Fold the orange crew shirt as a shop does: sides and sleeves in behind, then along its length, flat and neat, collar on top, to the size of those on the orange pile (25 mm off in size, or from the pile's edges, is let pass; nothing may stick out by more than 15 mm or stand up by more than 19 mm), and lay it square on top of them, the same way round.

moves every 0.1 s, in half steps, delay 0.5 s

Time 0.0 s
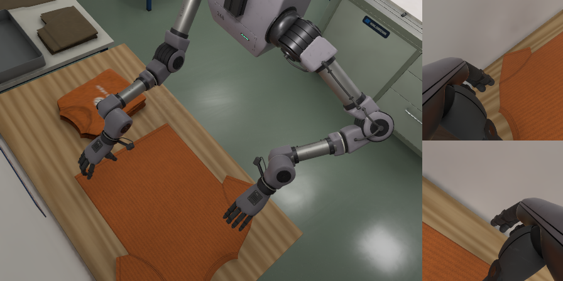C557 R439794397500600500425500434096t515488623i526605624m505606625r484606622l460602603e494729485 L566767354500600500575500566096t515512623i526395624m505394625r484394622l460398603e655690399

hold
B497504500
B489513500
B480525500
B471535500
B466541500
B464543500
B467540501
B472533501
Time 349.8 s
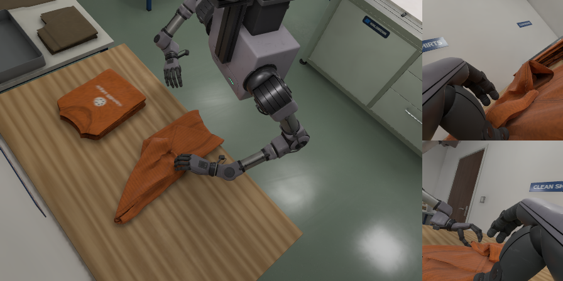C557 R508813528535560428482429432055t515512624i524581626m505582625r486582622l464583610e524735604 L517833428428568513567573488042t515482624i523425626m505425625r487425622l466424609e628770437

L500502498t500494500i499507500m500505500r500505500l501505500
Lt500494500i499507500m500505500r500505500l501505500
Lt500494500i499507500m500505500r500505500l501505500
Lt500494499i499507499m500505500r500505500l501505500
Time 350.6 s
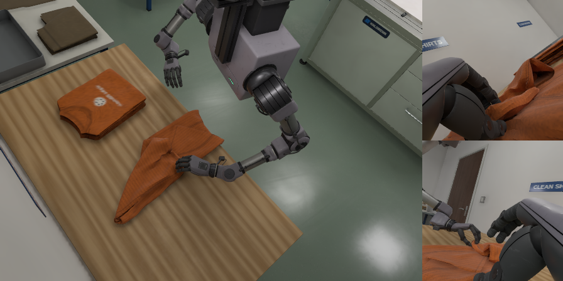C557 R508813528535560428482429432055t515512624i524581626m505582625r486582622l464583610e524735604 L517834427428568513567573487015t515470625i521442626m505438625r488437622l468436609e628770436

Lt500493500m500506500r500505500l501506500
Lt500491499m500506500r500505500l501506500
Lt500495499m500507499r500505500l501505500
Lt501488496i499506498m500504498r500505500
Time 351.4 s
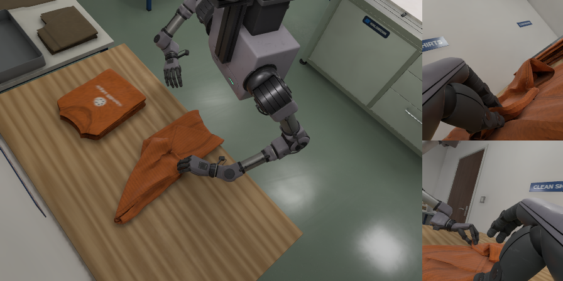C557 R508813528535560428482429432055t515511624i524581626m505582625r486582622l464583610e524735604 L517834427428568513567573488001t515464626i521448626m505448627r489449622l471450610e628770436

Lm500510495
hold
hold
hold
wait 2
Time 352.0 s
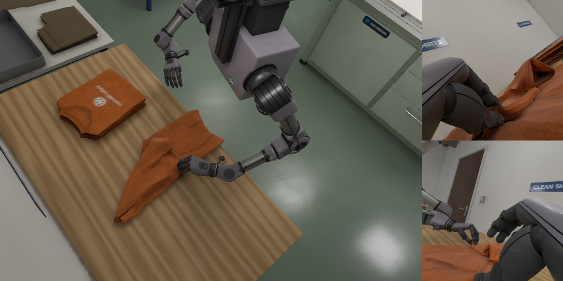C557 R508813528535560428482429432055t515511624i524581626m505582625r486582622l464583610e524735604 L517834427428568513567573487000t514461626i521449626m505447627r489453622l472452610e628770436

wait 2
L500492498
L498484498
L498478496
L496474496
L494470496
L494468496
L496470496
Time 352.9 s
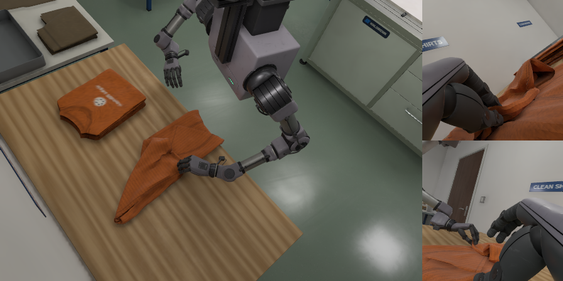C557 R508813528535560428482429432055t515511624i524581626m505582625r486582622l464583610e524735604 L517833427428568513567573488000t514461626i521449626m505447627r489453622l472452610e629770436

L496472496
L496476496
L496480496
hold
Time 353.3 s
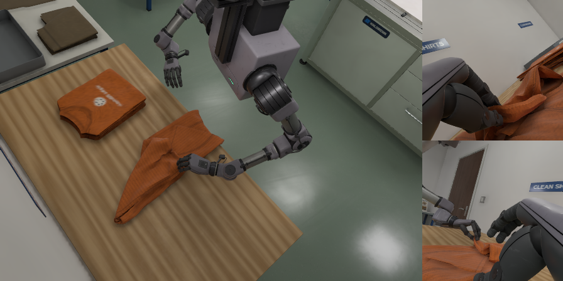C557 R508813528535560428482429432055t515511624i524581626m505582625r486582622l464583610e524735604 L516827426428568514567573487000t513461626i521449626m505446627r489453622l472452610e631768436

L500498500
hold
hold
hold
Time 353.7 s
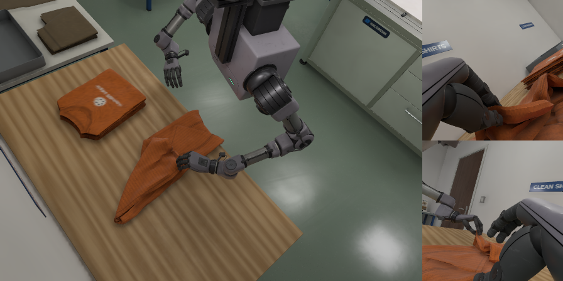C557 R508813528535560428482429432055t515511624i524581626m505582625r486582622l464583610e524735604 L515821425428568513567573488000t513461625i521449626m505446627r489453622l472452610e632767437

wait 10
R488496492500502496500 L492492498500502500500
R474492482502506492500 L484484496500504498500
R464488474504508492500 L476480494498504498500
R460486472504508490500 L474478492498506496500
R454486469504510488500 L474474492500506496500
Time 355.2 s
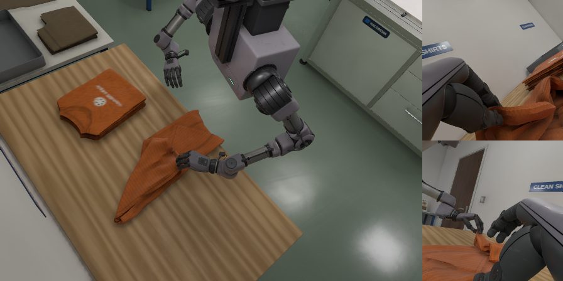C557 R508813528535560428482429432055t515511624i524581626m505582625r486582622l464583610e524735604 L515820425428568513567573488000t513461625i521449626m505446627r489453622l472452610e632767437

R450486465504512486500 L472472490500506496500
R448484463506512486500 L468470490498508496500
R446484463506512486500 L466470490498508496500
R444482461504514486500 L466468492498508496500
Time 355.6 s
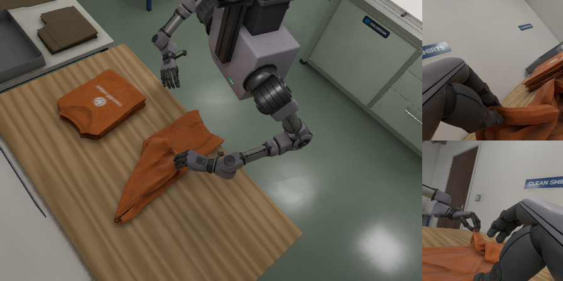C557 R502811524536560428476431431055t515512624i524581626m505582625r486582622l464583610e521735603 L511817424429569515568572485000t513461625i521449626m505446627r489453622l472452610e629769439

R443482459504514486500 L466468490498508496500
R446484461506512486500 L466470490498508496500
R446484463506512486500 L466470490500508496500
R448484463504514486500 L468470492500506496500
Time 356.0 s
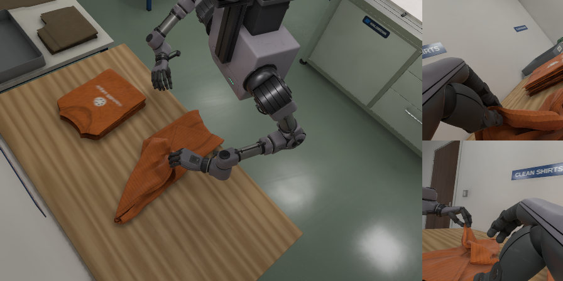C557 R491808516536559428463438431055t515512624i524581626m505582625r486582622l464583610e517736602 L505811422433572519569570481000t513461625i521449626m505446627r489453622l472452610e622773441

R450484465504514486500 L470472492498506496500
R454486467504512488500 L472474492498506496500
R458488469504510490500 L472474492498506498500
R464488472504508490500 L478478494500506498500
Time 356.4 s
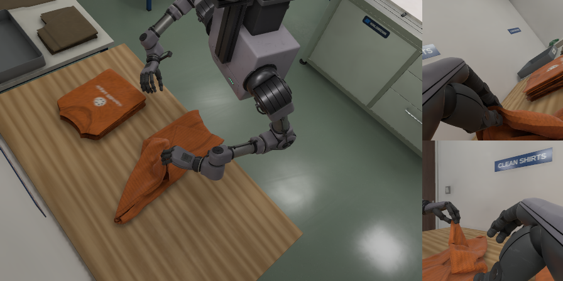C557 R480804508536558427452444432055t515511624i524581626m505582625r486582622l464583610e514738601 L498805421436574521570568476000t513461625i521449626m505446627r489453622l472452610e616777441

R470490478504508492500 L482482496500504498500
R482496490 L490492496500502498500
hold
L502500500t506467485
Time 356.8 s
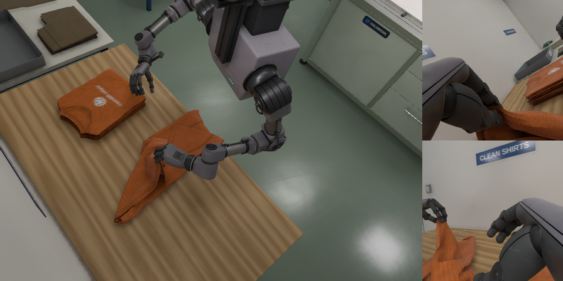C557 R468801500535556425439453436055t515511624i524581626m505582625r486582622l464583610e512743597 L491798419439576524570565472000t513461625i521449626m505446627r489453622l472452610e604781439

R502500500
hold
hold
L500500502
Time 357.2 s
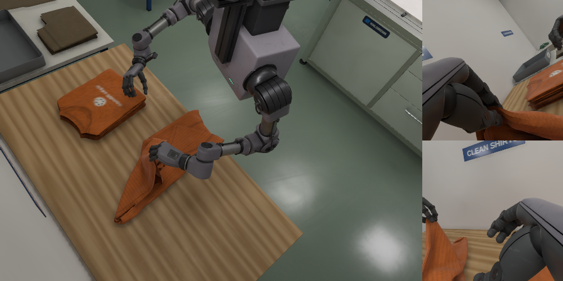C557 R462799496535556425435457438055t515512624i524581626m505582625r486582622l464583610e512745596 L488795418441577526570564470000t513461625i521449626m505446627r489453622l472452610e600782438

L498500502
hold
hold
hold
hold
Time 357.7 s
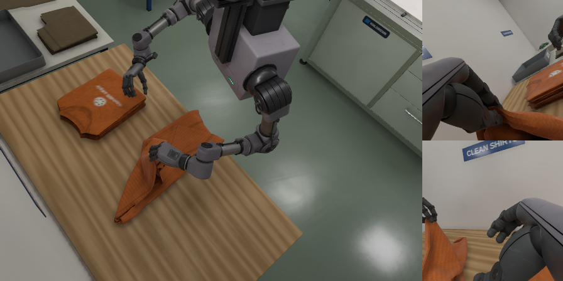C557 R462799496535556425435457438055t515511624i524581626m505582625r486582622l464583610e512745596 L488795418441577526570564470000t513460625i521449626m505446627r489453622l472452610e600782438

hold
hold
B504500497
B514501488
B529501476
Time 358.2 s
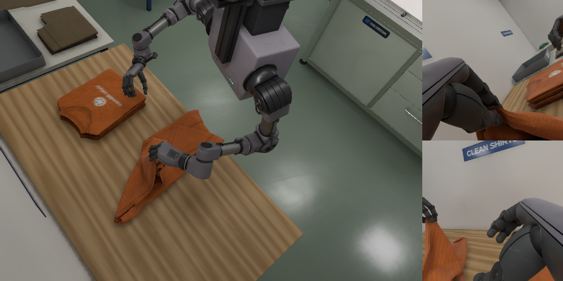C557 R462799496535556425435457438055t515511624i524581626m505582625r486582622l464583610e512745596 L488795418441577526570564470000t513460625i521449626m505446627r489453622l472452610e600782438

R494498496 B543501464
B553501457
B557500453
B557500453
B551501457
B542501464
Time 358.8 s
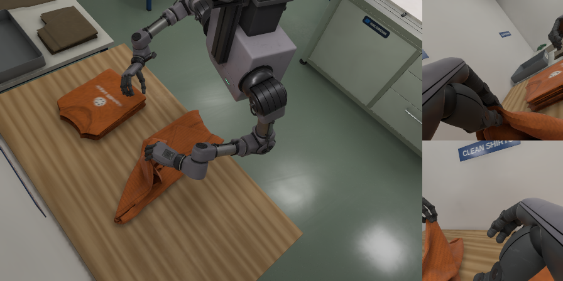C557 R457799497531556423431457441055t515511624i524581626m505582625r486582622l464583610e510745594 L478796418443577529569564466000t513460625i521449626m505446627r489453622l472452610e587782431

B529501475
B515500487
hold
hold
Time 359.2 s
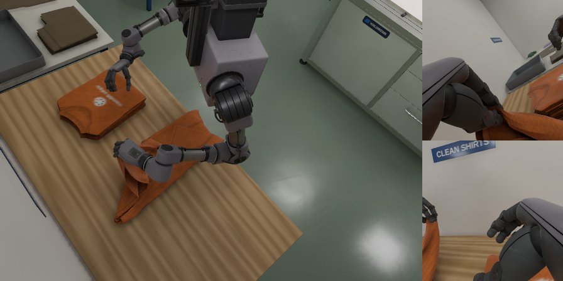C557 R437799501520556420424457451055t515511624i524581626m505582625r486582622l464583610e504745589 L447795420447577536563564457000t512460625i521449626m505446627r489453622l472452610e558782417

hold
hold
hold
hold
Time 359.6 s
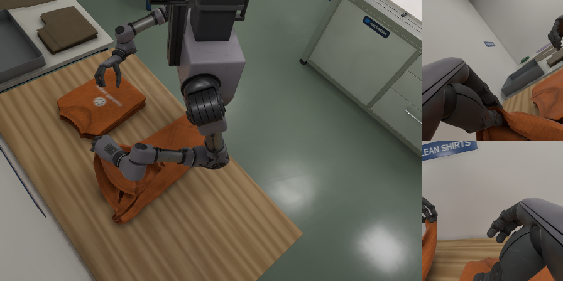C557 R429799504515556419421457456055t515512624i524581626m505582625r486582622l464583610e502745588 L434795422450577540560564453000t512460625i521449626m505446627r489453622l472452610e548782414

hold
hold
hold
hold
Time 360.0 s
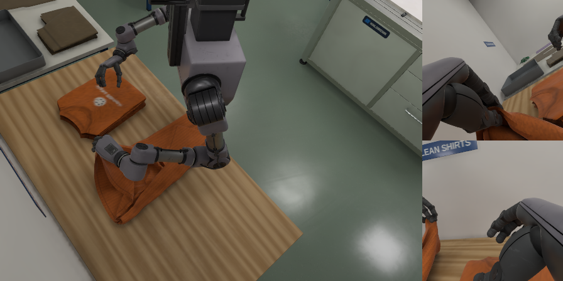C557 R430799504515556419421457456055t515511624i524581626m505582625r486582622l464583610e503745588 L435795422449577540561564453000t512460625i521449626m505446627r489453622l472452610e549782414

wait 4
L492506498498502498500
L482512496496504496500
L472516496496506496500
L470520496496508494500
L468522494494510494500
L466522492492510494500
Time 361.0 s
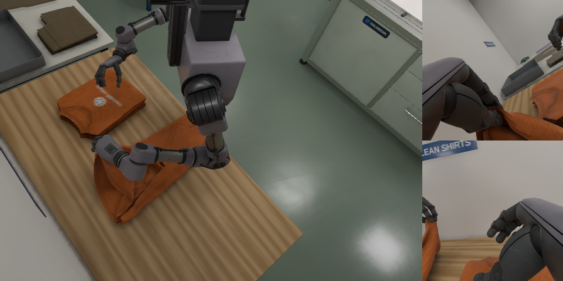C557 R430799504515556419421457456055t515512624i524581626m505582625r486582622l464583610e502745588 L435796422450577540561564453000t512460625i521449626m505446627r489453622l472452610e548783414

L462524492492510494500
L464524494494510492500
L464524494494510492500
L464524494492508494500
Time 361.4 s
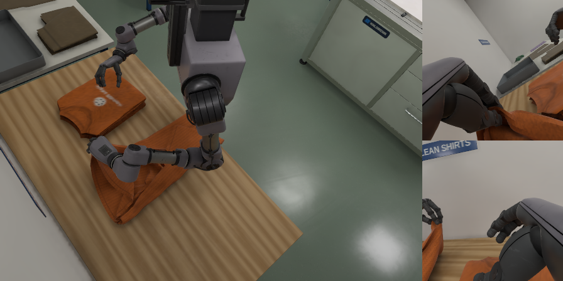C557 R430799504515556419421457456055t515511624i524581626m505582625r486582622l464583610e502745588 L429800421455580540560560448000t512460625i521449626m505445627r489453622l472452610e539785411

L466522494492508494500
L470520494494508494500
L474516494496506496500
L480512496496506496500
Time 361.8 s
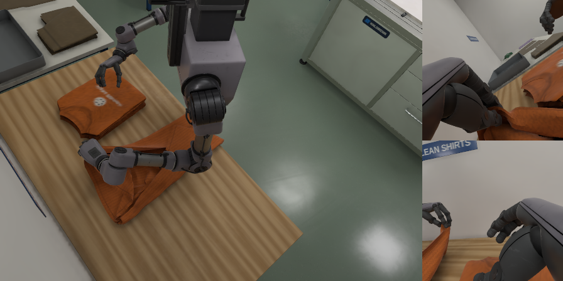C557 R430799504515556419421457456055t515512624i524581626m505582625r486582622l464583610e502745588 L421805420462584539559554440000t512460625i521449626m505445628r489453622l472452610e527786408

L488506498
L496502500
hold
hold
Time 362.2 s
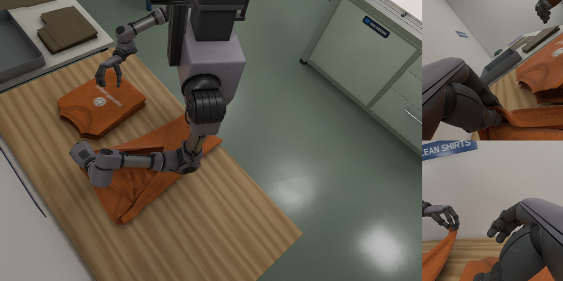C557 R430799504515556419421457456055t515512624i524581626m505582625r486582622l464583610e502745588 L414810419468587537557549434000t512460625i521449626m505445628r489453622l472452610e517785407

hold
hold
hold
hold
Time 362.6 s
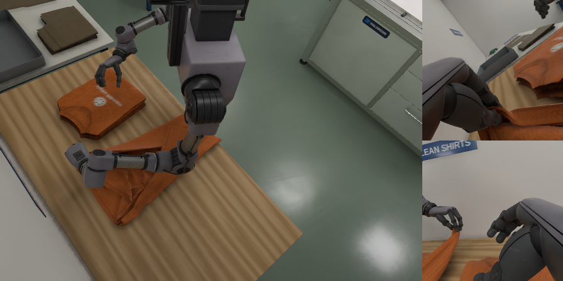C557 R430799504515556419421457456055t515512624i524581626m505582625r486582622l464583610e502745588 L412812418470588537556547432000t512460625i521449626m505445628r489453622l472452610e515785407

hold
L496506504500502500500
L492514510500506500500
L490518514500508500500
L488520514500510500500
L488524516500512500500
L486526518500512500500
